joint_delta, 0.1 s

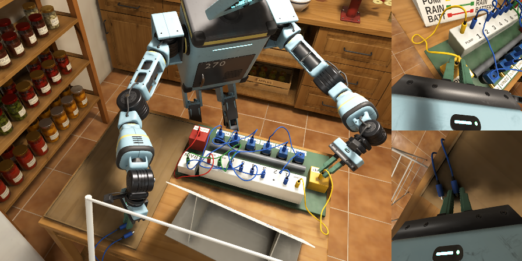R joints 100 39 -72 40 -123 80 78, 654 -536 21, 10 -33 -94, -97 -26 -1, 15. L joints 94 21 -47 41 -81 79 -72, 697 163 104, 13 -77 -63, -98 -17 1, 13. Torso joints 419. Base. Camera 1198 -462 1023, -65 19 -73, 28 96 1

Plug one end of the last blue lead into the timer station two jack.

R502492500483501495492485 L499496497492497498495487
